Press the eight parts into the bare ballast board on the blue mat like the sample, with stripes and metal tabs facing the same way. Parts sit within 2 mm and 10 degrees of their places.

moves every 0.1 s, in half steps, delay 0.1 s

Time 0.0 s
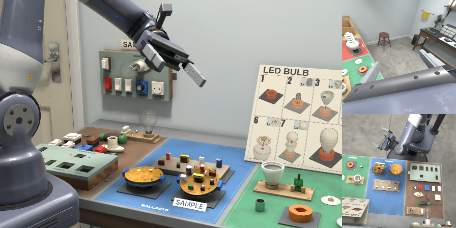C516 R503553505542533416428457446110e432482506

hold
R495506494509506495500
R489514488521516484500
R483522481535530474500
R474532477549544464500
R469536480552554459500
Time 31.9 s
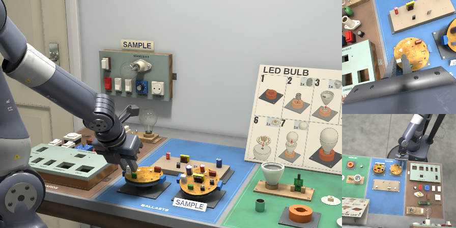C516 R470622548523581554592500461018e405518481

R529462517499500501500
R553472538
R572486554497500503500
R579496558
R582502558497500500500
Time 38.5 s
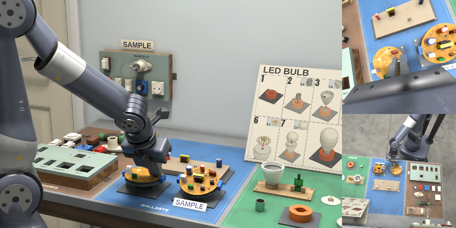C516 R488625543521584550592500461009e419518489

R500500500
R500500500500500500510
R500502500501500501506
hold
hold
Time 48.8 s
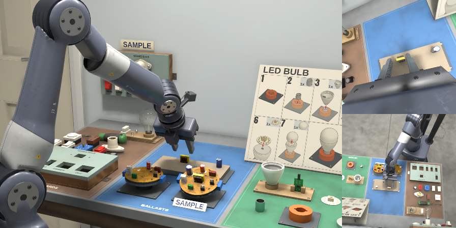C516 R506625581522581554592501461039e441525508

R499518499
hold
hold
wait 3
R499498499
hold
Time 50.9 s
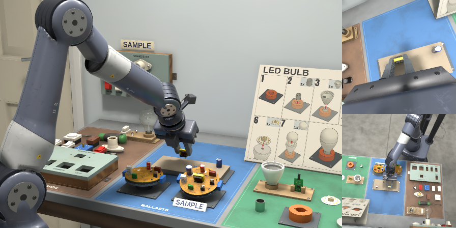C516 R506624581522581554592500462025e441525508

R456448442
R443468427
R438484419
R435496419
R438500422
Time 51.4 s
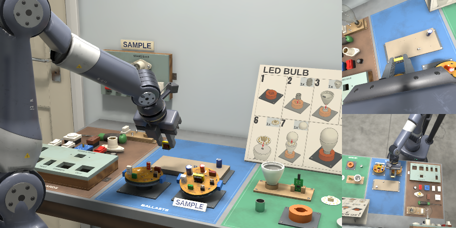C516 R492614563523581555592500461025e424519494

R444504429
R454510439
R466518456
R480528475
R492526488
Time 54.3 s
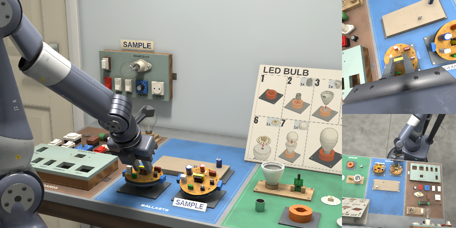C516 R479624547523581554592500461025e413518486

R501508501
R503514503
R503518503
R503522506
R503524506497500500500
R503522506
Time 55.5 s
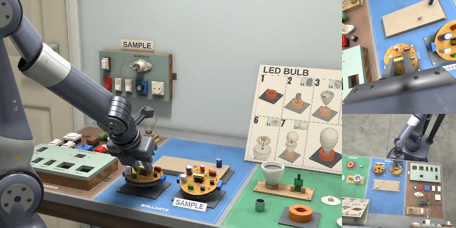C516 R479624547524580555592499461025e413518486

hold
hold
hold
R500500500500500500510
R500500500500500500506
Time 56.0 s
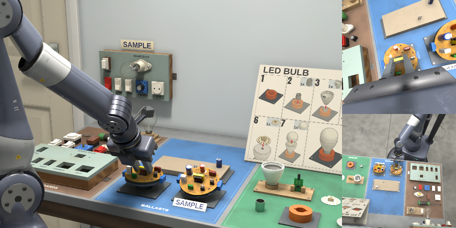C516 R479624547523581554592499461025e413518486

hold
hold
R501498499
R501482499
R504464502499500501491
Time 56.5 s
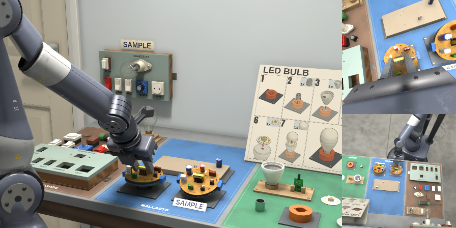C516 R479624547523581554592499461031e413518486

R526460514488500505500
R554464527480500507497
R566484532472500511500
R568496533469502514500
R565500533469502514500
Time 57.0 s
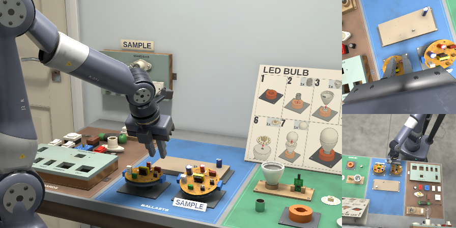C516 R490616552517590540592499461021e418518489

R562500533469500514500
R561504532468498512500
R562512530468500512500
R559528530471500513500
R551544527475500511500
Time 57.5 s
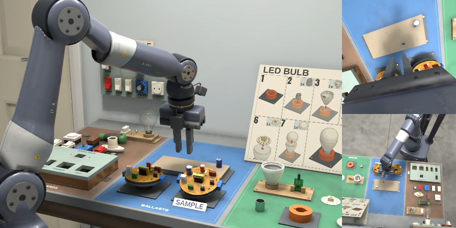C516 R507618561505599511592500461021e440524506

R534552517483500508500
R518550508491500502500
R507540502
R500530500
R499516499
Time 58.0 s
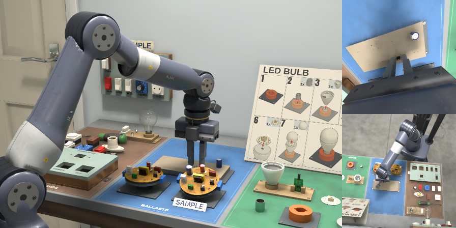C516 R514631565500600500592500461021e454534518

R499504499500500500500
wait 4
R499498499
hold
R499498499
R499498499
hold
hold
R499498499
R497498500500500500479
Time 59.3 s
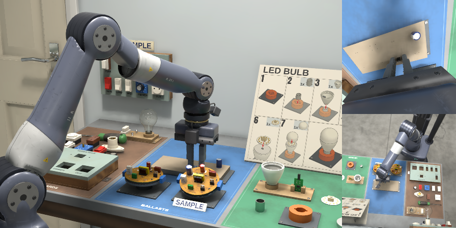C516 R514632565500600500592500461021e455534519

hold
hold
hold
R499496499
R499484499500496500500
R497466497500486500500
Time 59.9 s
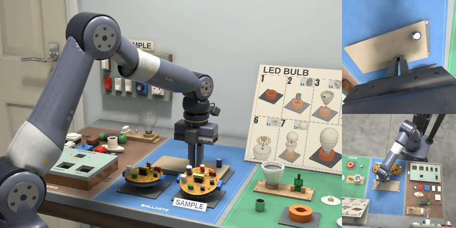C516 R514632565500600500592500461009e454534519

R491448492501454501500
R484440485501424501500
R474446477500406500500
R466462471500400500500
R463474468501398501500
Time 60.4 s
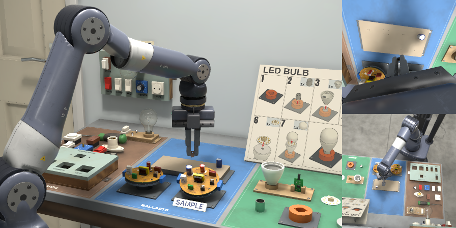C516 R510619562500600500599500511009e448529514

R462484467501398501500
R462492467501398501500
R462494467500396500500
R462496467500396500500
R463500468500398500500
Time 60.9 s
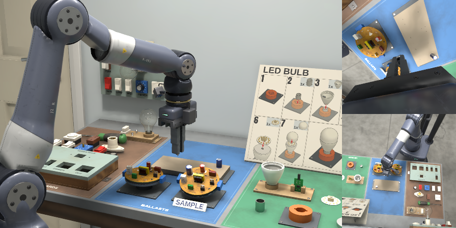C516 R500615553500600500548499588009e439523506

R465500467501398501500
R462498467501398501500
R459498464500398500500
R458500462500398500500
R454506461500400500500
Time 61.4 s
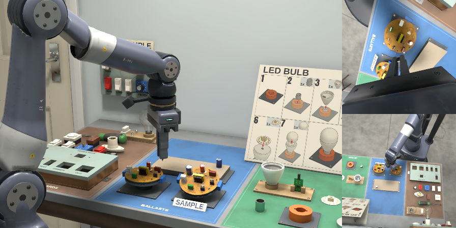C516 R490615545500600500457500590009e429520499

R455512462500410500500
R468522473500432500500
R482526483499458501500
R493518493499480501500
R499506499
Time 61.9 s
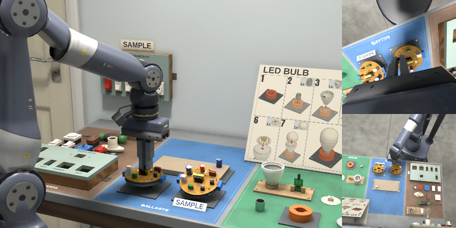C516 R481620537500600500409500541009e422518493

hold
hold
R501510501
R500520503
R500520503
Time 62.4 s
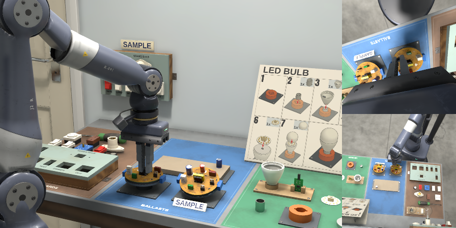C516 R481622537500600500408500539009e423518494

R500516500
hold
R499504499
hold
R501504499
hold
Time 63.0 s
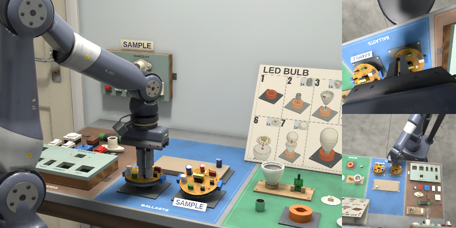C516 R481625537500600500408500539009e425519495

R499504499
R499508499
R499512499
hold
hold
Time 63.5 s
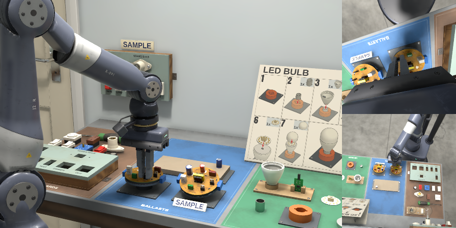C516 R481626537500600500408500539009e425519496

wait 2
R500510497
R500514497
R499518499
R499520499
R499522499
hold
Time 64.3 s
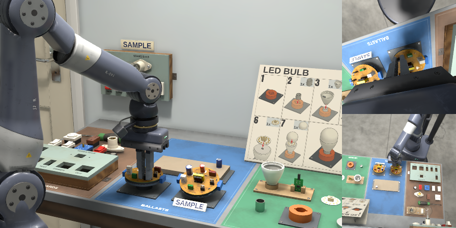C516 R481626537500600500408500539009e426519496

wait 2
R500510497
R500504497
R500500497
R500498497
R500496497
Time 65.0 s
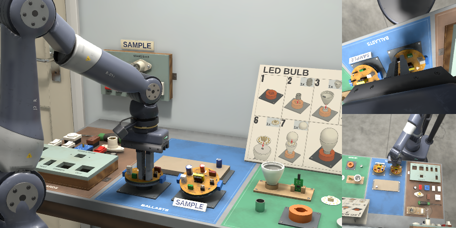C516 R481627537500600500408500539009e426519496

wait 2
R500498497
R500500497500500500510
R500500497500500500506
R500500500
hold
R500496500
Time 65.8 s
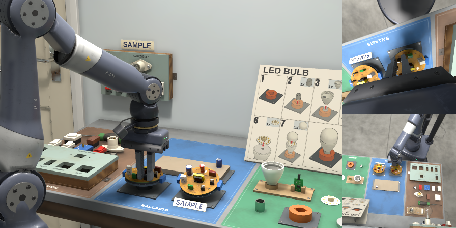C516 R481627537500600500408500539015e426519496

R500476500
R505458503501500499513
R531456520
R562468539
R583484554
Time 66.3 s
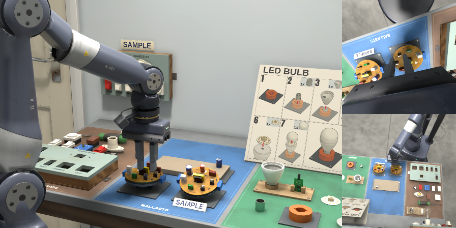C516 R483620539501600501408500539028e424519495

R590496559
R594500560
R594500560
R592502560
R592504560
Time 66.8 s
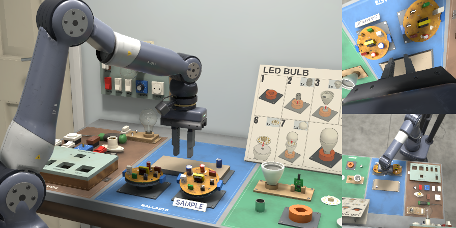C516 R507617555500600500408500539028e444526509

R586512557
R578526551
R556542536
R531552520
R512546508
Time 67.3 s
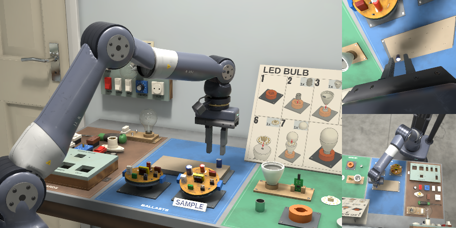C516 R528623569500600500408500539028e463541522

R503534500
R497516497
hold
hold
hold
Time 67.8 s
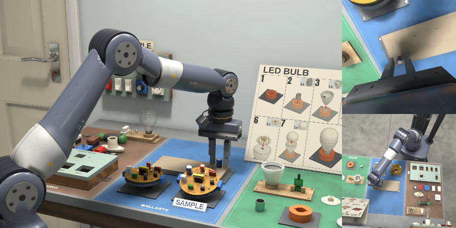C516 R530631570500600500408500539028e465544523

R499498499500500500472
hold
hold
hold
R499496499
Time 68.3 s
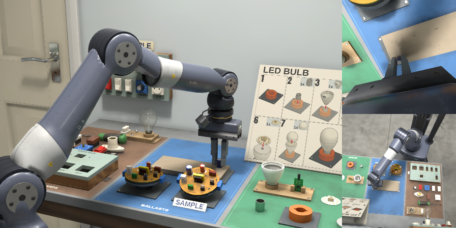C516 R530631570500600500408500539014e465544523

R499482499500504500500
R497464497500514500500
R485442495500542500500
R468430491500572500500
R450440486499592501500
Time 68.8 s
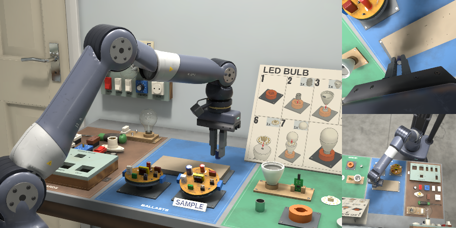C516 R528622569500600500419500558014e463541522

R437462481499600501500
R433478479500606500500
R433490479500608500500
R434496481499606501500
R434498481499606501500
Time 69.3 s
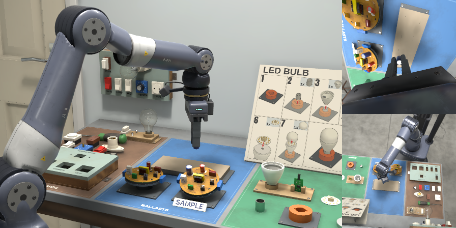C516 R511615565500600500500500600014e450530515

R437498481499608499500
R439498480500606500500
R437498481500606500500
R434498481499608501500
R432500481499608501500
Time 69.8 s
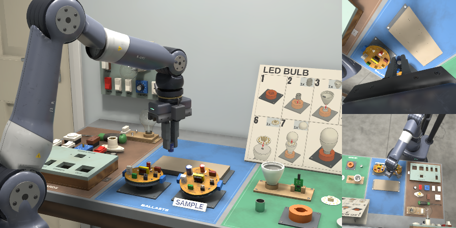C516 R494614560500600500584499554014e437524508

R429500478500604500500
R426504478499596499500
R432510478499584499500
R453522486499558501500
R474528491501536501500
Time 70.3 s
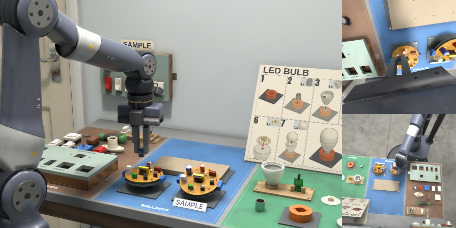C516 R476616554501600500596499471014e425519500

R492520497500516500500
R499504499500504500500
hold
hold
hold
hold
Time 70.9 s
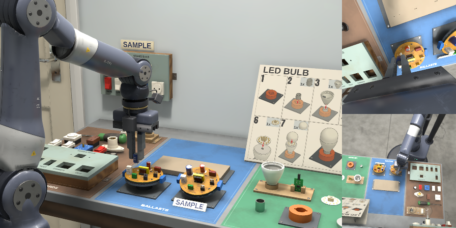C516 R474620554500600500592500461014e425519499

R499510499
R497520500
R499522501
R500514500
R501508499
hold
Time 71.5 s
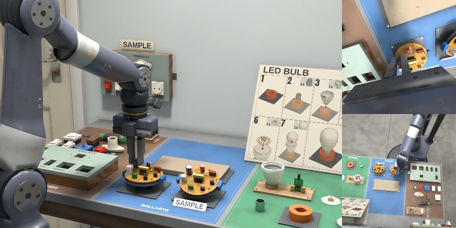C516 R474624554500600500592500462014e426520501

R499502499
R497502500
hold
R501502499
R501504499
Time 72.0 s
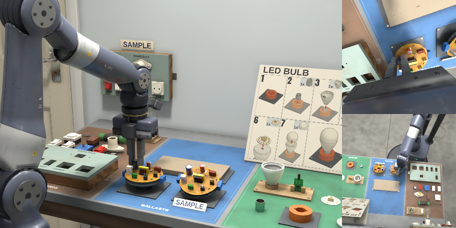C516 R473624554501600500592499461014e426520501

R500504500
R499502499
hold
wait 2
R500508500
R500514500
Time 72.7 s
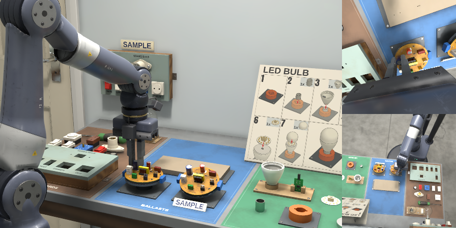C516 R474625554500600500592500462014e426520501

R499518499
R499522499
hold
hold
hold
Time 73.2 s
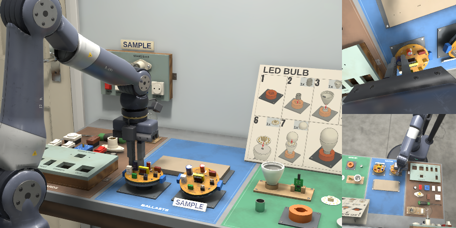C516 R474626554501600500592499462014e427520502

R499510499
R499504499
R499500499
R499498499
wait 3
R499500499499500501510
R499500499499500501506
